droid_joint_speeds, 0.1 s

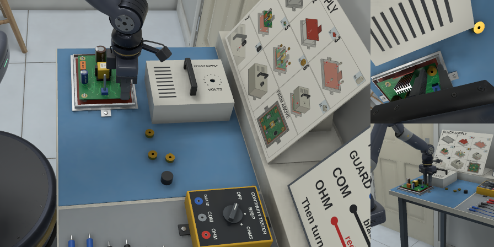R joints 2 36 87 0 56 166, 515 -14 38, 0 0 -100, 22 -98 0, 26. Torso joints 460. Base. Camera 654 -847 886, 1 67 -74, 98 12 13

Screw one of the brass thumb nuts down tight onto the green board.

[0.00, 0.00, 0.00, -0.01, 0.01, -2.14, 0.76, 0.000, 0.000, 0.000, 0.00]
